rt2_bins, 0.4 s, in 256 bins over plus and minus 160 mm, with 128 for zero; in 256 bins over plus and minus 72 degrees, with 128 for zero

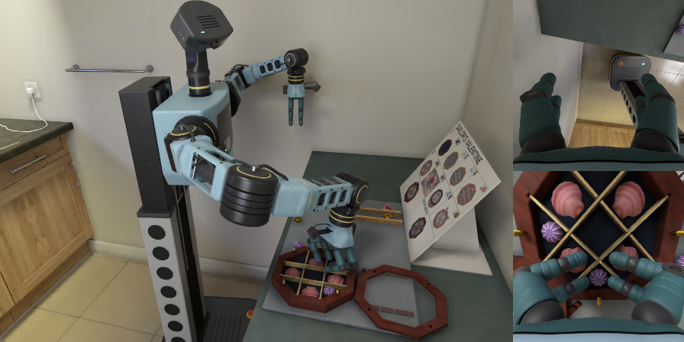R 407 -278 30, -20 -14 -97, -57 82 0, 24, tips 19 -20 109, 19 20 108, -19 20 109, -19 -20 108. L 322 360 221, 0 0 -100, 0 -100 0, 112, tips 19 66 131, 19 -66 131, -19 -66 131, -19 66 131. Base. Camera 330 -999 662, -11 89 -44, 99 11 -4

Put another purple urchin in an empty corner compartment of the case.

0 128 128 132 128 128 128 183 128 125 128 128 130 128 128 132 128 128 124 129 128 128 128 128 128 128 0 128 128 128 128 128 128 128 128 128 128 128 128 128 128 128
